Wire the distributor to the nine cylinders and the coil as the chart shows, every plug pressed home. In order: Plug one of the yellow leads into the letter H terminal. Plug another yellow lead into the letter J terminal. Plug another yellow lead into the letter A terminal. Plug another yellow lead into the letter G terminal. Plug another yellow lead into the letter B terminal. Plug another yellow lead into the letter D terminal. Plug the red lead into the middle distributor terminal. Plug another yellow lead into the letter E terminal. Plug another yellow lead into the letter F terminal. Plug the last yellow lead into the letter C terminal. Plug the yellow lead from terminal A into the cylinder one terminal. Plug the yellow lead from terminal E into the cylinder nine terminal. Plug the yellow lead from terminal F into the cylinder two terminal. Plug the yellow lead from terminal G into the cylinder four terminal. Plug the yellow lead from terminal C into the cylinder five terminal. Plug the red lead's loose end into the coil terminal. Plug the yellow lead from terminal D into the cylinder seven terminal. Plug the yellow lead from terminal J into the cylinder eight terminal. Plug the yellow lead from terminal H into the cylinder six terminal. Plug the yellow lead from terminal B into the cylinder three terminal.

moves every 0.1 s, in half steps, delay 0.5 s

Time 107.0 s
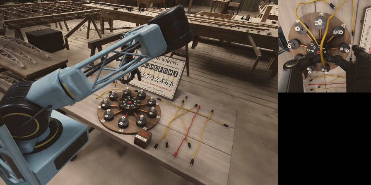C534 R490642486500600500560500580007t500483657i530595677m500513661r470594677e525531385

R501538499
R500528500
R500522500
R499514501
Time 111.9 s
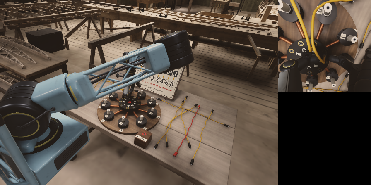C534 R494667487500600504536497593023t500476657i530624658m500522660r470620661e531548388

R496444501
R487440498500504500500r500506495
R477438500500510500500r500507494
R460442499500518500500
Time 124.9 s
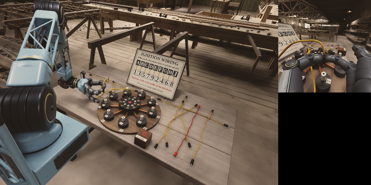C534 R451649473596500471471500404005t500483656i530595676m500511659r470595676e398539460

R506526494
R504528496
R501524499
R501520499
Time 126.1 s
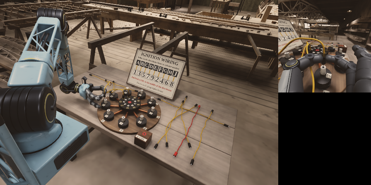C534 R453659472596500471471500404005t500483657i530595676m500511660r470595676e398547463

R504504499
R509508497
R507508499
R504506499
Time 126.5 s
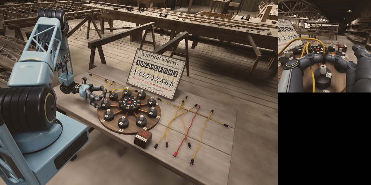C534 R453660472596500471471500404005t500483657i530595676m500511660r470595676e398548463

R501506499
R500506500
R501508501
R500510500
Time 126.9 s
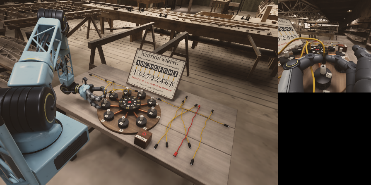C534 R453660472596500471471500404005t500483657i530595676m500511660r470595676e398548463

R501514499
R501516499
R501514499
R500512500
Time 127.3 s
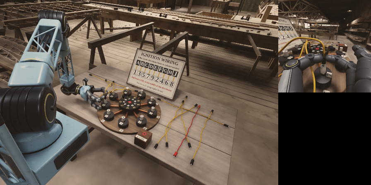C534 R454662471596500471471500404005t500483657i530595676m500511660r470595676e398550464

hold
R501508499
hold
hold
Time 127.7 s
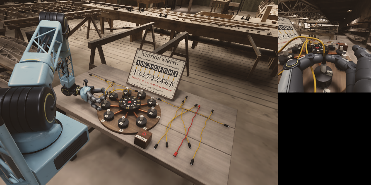C534 R454664472596500471471500404005t500483657i530595676m500511660r470595676e398552464

R501504499t500514492i500502499m500476484r500503499
R501500499t500505497i500514493m500490492r500514493
Rt500494500i500522487m500507498r500521488
Rt500490502i500520488m500513500r500516490
R501500499501500504500t500489502i500516489m500514501r500516489
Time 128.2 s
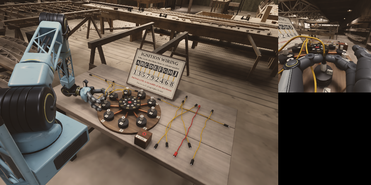C534 R454665472596500471471501404005t500483657i530595676m500511660r470595676e398552465

R500500500504500513500t500491501i500511491r500512490
R500498500505500520500t500497500m500504501
R501500499505500523500m500500501
R501500499507500527500i500504496m500499500r500503497
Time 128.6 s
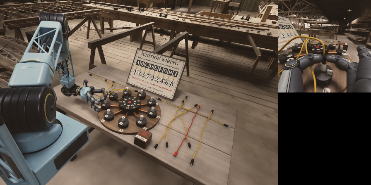C534 R454665472596500471471500404010t500481657i530611668m500514658r470610668e398552464

R501498501511500531500r500503497
R501498501512500538500r500503497
R503498500512500541500i500503497r500503497
R503498497513500546500r500506494
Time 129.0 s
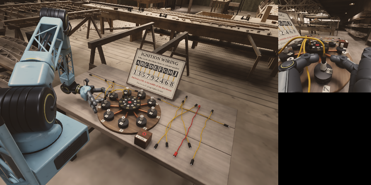C534 R454665472595511471471500404030t500472658i530621660m500526660r470620661e401547463

R501498499513500548500
R503498500515500550500
R506500500513500551500i500503497
R504500499513502551500
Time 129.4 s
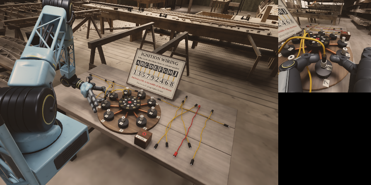C534 R454666472590535473472500404029t500473658i530621660m500525660r470618663e409533459

R503498500515502550500
R503498500515500550500i500503497
R504498499513500548500
R506498500513500546500i500503497
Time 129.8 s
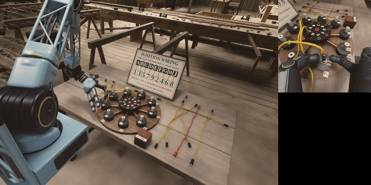C534 R454666472573566479472501404029t500473658i530620661m500525660r470619662e425516450

R503500500512500541500i500506494
R503502500511500537500
R504502499509500533500
R504500499508500528500
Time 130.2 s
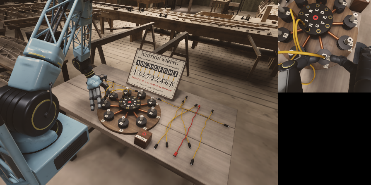C534 R453667472545588487471500404029t500473658i530619662m500525660r470619662e443503437

R503500500507500524500
R501502499504500521500
R501502499504500518500
hold
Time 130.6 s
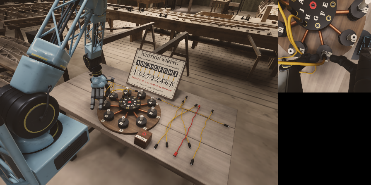C534 R453667472519598495471500404029t500473658i530619662m500525660r470619662e459497426

hold
hold
hold
hold
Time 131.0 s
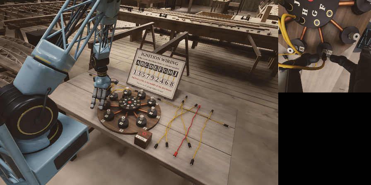C534 R453667472503600499471500404029t500473658i530619662m500525660r470619662e473498418

hold
hold
hold
hold
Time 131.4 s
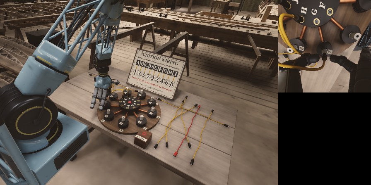C534 R453667472500600500471500404029t500473658i530619662m500525660r470619662e477499416

R501500499t500501500m500499500
Rt500504500m500496500
Rt500505500m500495500
R501500499m500495500
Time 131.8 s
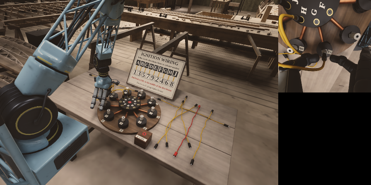C534 R453667472500600500471500404029t500473658i530619662m500525660r470619662e477499416

Rt500504500m500495500
Rm500495500
Rt500503500m500495500
Rt500504500m500495500
Rt500504500m500495500
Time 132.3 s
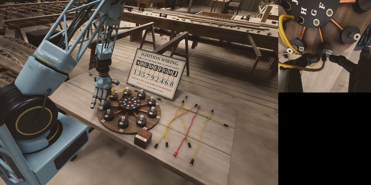C534 R453667472500600500471500404023t500475658i530619662m500522660r470619662e477499416

Rt500500499m500499499
Rt500506496i500504497m500489494r500504497
R500500500t500513492i500501500m500479487r500501500
Rt500518489i500496503m500472481r500496503
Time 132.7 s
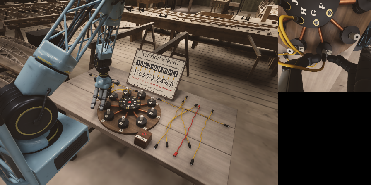C534 R453667472500600500471500404014t500479658i530619662m500516660r470619662e477499416

Rt500517490i500492507r500492506
Ri500491506r500492506
Ri500494504m500473482r500495503
R500494500i500494504r500499501
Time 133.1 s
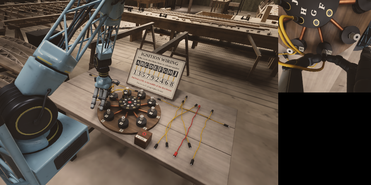C534 R453667472500600500471500404010t500481658i530620661m500513660r470620661e477499416

R500492500i500492505
R500488500
R500484500t500517490m500472481r500502499
R500478500i500497502
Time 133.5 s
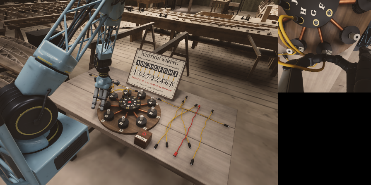C534 R453667472500600500471500404008t500482657i530611668m500513660r470609669e477499416

R500472500
R500466500
R500460500
R503448500500498500500t500517490i500501499
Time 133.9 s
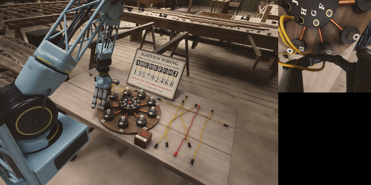C534 R453666472500600500471500404007t500482658i530603673m500513660r470608671e477499416

R506440500500494500500
R510436502500482500500
R515438505500468500500i500498501
R525444506499454501500
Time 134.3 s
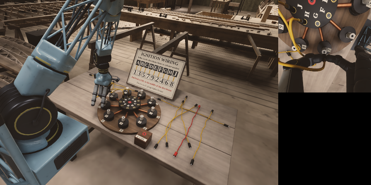C534 R453661472500600500471500404007t500483657i530601674m500513660r470608670e477496412

R532454508499444501500
R538466511499436501500
R541474511500432500500
R544482514500432500500
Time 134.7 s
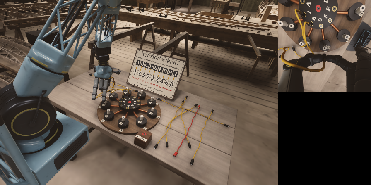C534 R455647472501600500480501402007t500483657i530602673m500513660r470608670e477490403

R545488512500430500500
R545494512500430500500
R545498512500430500500
R545500512500430500500
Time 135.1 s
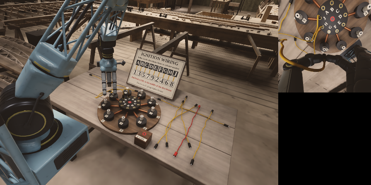C534 R462638474500600500523500403007t500483657i530600675m500513660r470608670e485490393

R546504514500430500500
R546508514500430500500
R546510514500430500500
R545514512501430499500
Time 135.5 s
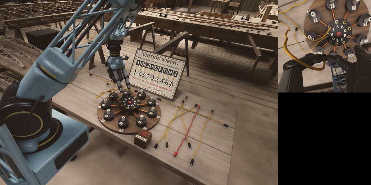C534 R471635477500600500569500427007t500483657i530600675m500513660r470608670e497496388

R544516511500430497500
R542518512499430499500
R542522512500430500500e534548498
R542526512500430500500e533548496
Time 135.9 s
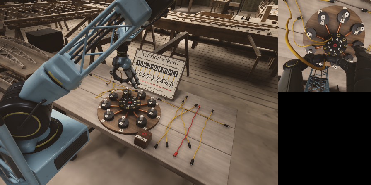C534 R481636479499600500596500472007t500483657i530600675m500513660r470608670e509507385

R538528511500432500500
R532530510500436500500
R528532509501442499500
R525534506501450499500
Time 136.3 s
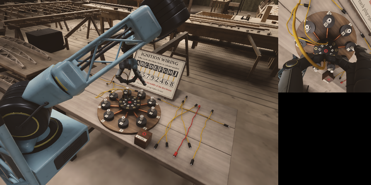C534 R490639482500600500598500518007t500483657i530600675m500513660r470608670e518518383

R520538503501458499500
R514540503500468500500
R508538503499478499500
R503536503500488500500
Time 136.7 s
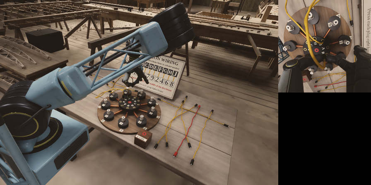C534 R499646484499600500573501568007t500483657i530600675m500513660r470608670e525529383

R501534501501496499500
R501528499
R500520500
R499512501
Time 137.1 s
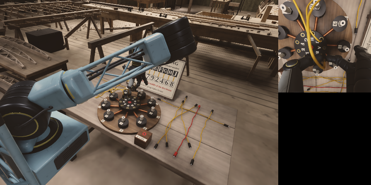C534 R502653485499600500553500585007t500483657i530600675m500513660r470608670e529538383

R500508500
hold
R500502500
hold
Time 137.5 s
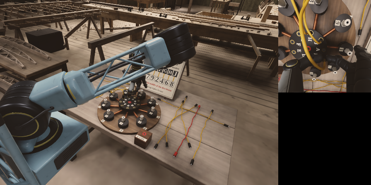C534 R503661485500600500548500588007t500483657i530600675m500513660r470608670e530542385

hold
hold
R496506499503500500500
R494514497507500499500
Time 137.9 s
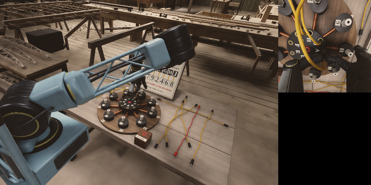C534 R503663486500600500548500588007t500483657i530600675m500513660r470608670e531543385

R496518499507500499500
R497516500
R499514499501500501500
R500510500
R500508500
R500510500
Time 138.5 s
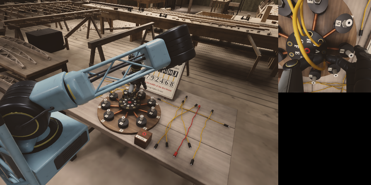C534 R502664485500600502548498588007t500483657i530600675m500513660r470608670e531544385

R500514500
R500518500
R500520500
R500520500
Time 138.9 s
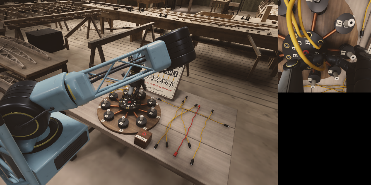C534 R502667485500600504548496588007t500483657i530600675m500513660r470608670e532545384

R500514500
R500514500500500500500
hold
hold
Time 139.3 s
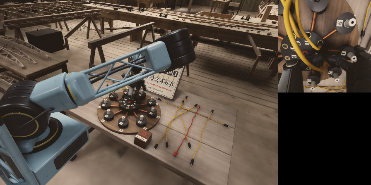C534 R502669485500600504548496588007t500483657i530600675m500513660r470608670e532546385

R500506500
R500500500
R500498500
hold
hold
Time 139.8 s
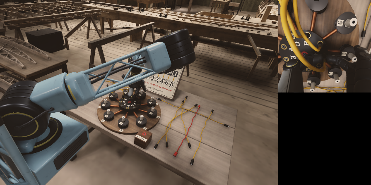C534 R502670485500600505548496588007t500483657i530600675m500513660r470608670e532547385

Rt500509496m500484492
Rt500500499m500499500
Rt500499500m500500501
Rm500500499
Rt500500499m500500499
Rt500499499m500501499
Rt500495499i500502499m500504499r500501499
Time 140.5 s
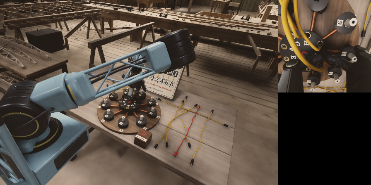C534 R502670485500600505548496588007t500482657i530600675m500513660r470608670e532546385

Rt500492500i500513492m500509499r500508494
Ri500515491r500509493
Rt500497501i500514490m500504500r500511492
Rt500501501i500511491r500510492
Ri500509493r500508493
R503498497i500509493
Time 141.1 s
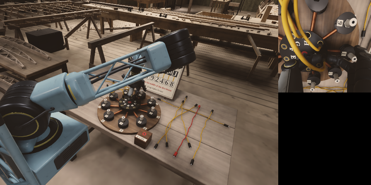C534 R502670485500600504548496588015t500478657i530601674m500517660r470608670e532546385

R507492496t500501500
R513482493i500502498
R517474489r500501499
R519462488
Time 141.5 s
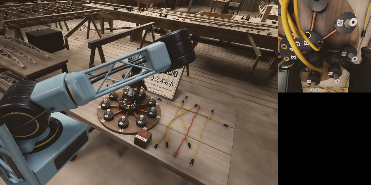C534 R502670485500600504548496588025t500474658i530617663m500523660r470621660e532546385

R520450489i500503497
R516446493
R507452496
R499452501
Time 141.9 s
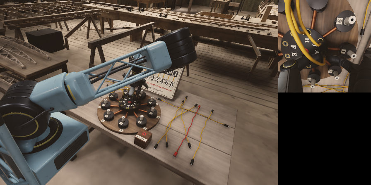C534 R504667484500600504548496588024t500475658i530624658m500522660r470624657e532545383

R496448504
R489444508500506500500
R480444514500516500500
R466448525500528500500
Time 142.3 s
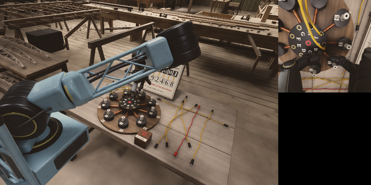C534 R508657482500600505548496588024t500475658i530622659m500522660r470624657e532540378

R451458533500538500500
R437470541500548500500
R430480548500554500500
R423488552500556500500
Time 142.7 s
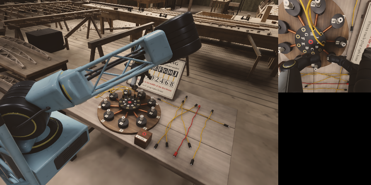C534 R506646483501600505551495586024t500475658i530622659m500522660r470625657e530533376

R421496557501556499500
R420504555501558499500
R418508557500558500500
R417510558500556500500
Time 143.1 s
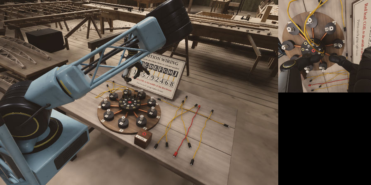C534 R495637491502600505575495566024t500475658i530622659m500522660r470625657e523525383

R416514556501556499500
R416516556501556499500
R416518556500554500500
R417522558500554500500
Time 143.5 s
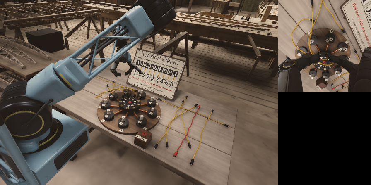C534 R478637503505600503596495529024t500475658i530622659m500522660r470625657e512520400

R417522558501556499500
R416522556501556499500
R416524556500554500500
R417526558500554500500
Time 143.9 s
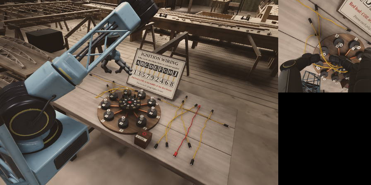C534 R463640514506600501599494492024t500475658i530622659m500522660r470625657e499521417

R417526558501554499500
R417526555501554499500
R418526554500556500500
R420528555500556500500
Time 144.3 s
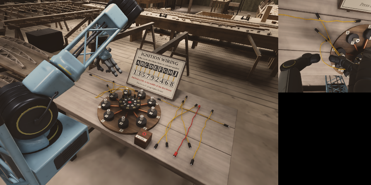C534 R442645527506600497585493448024t500475658i530622659m500522660r470625657e485525434

R420528555500556500500
R421530554500556500500
R423530552503558500500
R428530550501556499500
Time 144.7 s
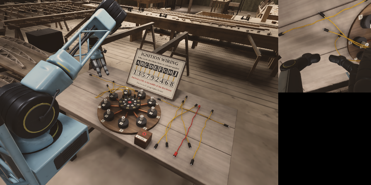C534 R427650538505600494561493421024t500475658i530622659m500522660r470625657e469533448

R433526545500554500500
R441526540501550501500
R450522534501546501500
R460518528503538500500
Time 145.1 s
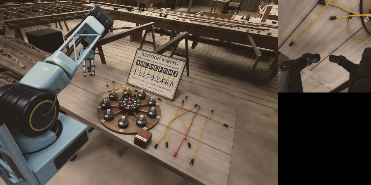C534 R408657552501600491517491402024t500475658i530622659m500522660r470625657e453544459

R468518522503532500500
R479514515501522501500
R490510507
R497510503
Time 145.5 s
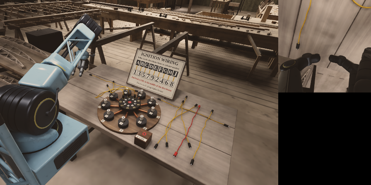C534 R394663561498600491477490403024t500475658i530622659m500522660r470625657e438555466

R500512500501500499500
R500512500
R500508500
R501504499
